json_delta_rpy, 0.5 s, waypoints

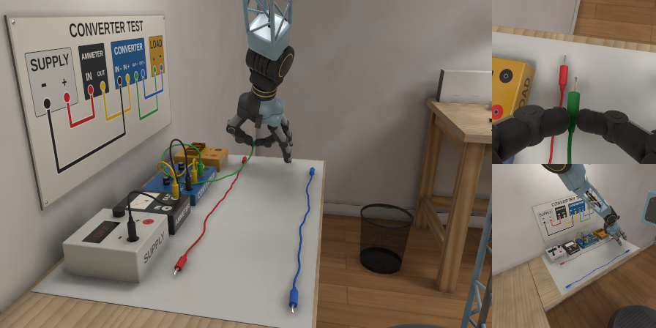R 582 -95 77, 23 -45 -86, -97 -21 -16, 5, tips 0 -16 159, 30 97 175, 0 12 161, -30 96 176. Camera 333 932 408, 24 -91 -35, -97 -26 0

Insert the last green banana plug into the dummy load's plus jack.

{"arm": {"position": {"x": -8.4, "y": 1.6, "z": 66.6}, "rotation": {"roll": 23.0, "pitch": -19.8, "yaw": -11.7}, "grip": 0.00, "thumb": {"thumb_x": 0.0, "thumb_y": 13.9, "thumb_z": -9.1}, "index": {"index_x": 0.0, "index_y": -2.4, "index_z": 0.7}, "middle": {"middle_x": 0.0, "middle_y": -22.5, "middle_z": -14.7}, "ring": {"ring_x": 0.0, "ring_y": -0.4, "ring_z": 0.1}}}
